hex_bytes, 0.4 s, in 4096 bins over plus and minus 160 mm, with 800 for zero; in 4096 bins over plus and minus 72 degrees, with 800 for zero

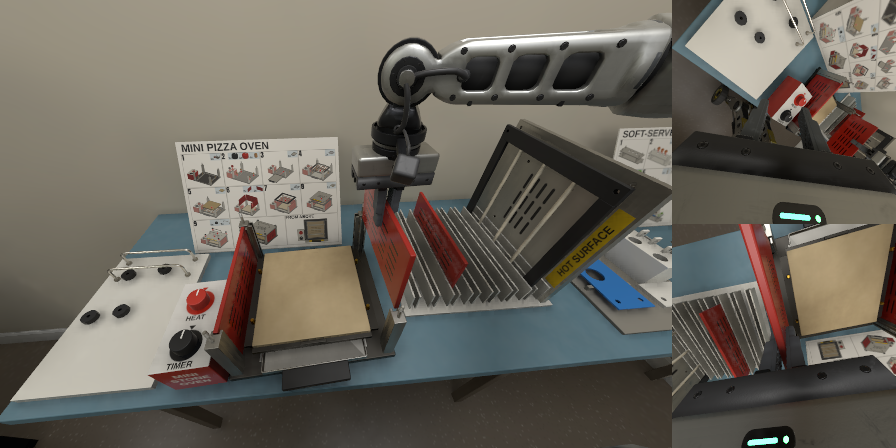R 82 250 295, 1 100 -2, -99 0 -13, 8. L -450 210 139, 35 86 36, 65 -50 57, 43. Base. Head -8 42. Camera 1344, 0 67 74, 100 0 0

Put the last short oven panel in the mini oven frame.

82280286D7FC7DA7FEFFF8008008008008008009CE800800800800800
